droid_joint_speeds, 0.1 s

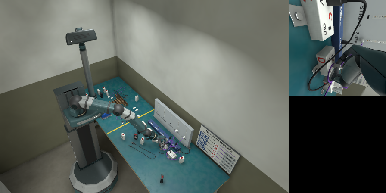R joints -51 93 51 -22 -61, 560 575 39, 74 8 -66, -9 100 2, 4, tips 16 33 107, 18 59 110, 6 45 63. Torso joints 819. Base. Camera 1382 -255 1617, -62 44 -65, 57 82 1

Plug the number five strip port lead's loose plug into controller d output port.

[0.00, -0.09, 0.13, -0.04, 0.00, 1.00, 0.000, 0.000, 0.000, 0.000, 0.000, 0.000, 0.000, 0.000, 0.000, 0.000, 0.000, 0.000, 0.00]
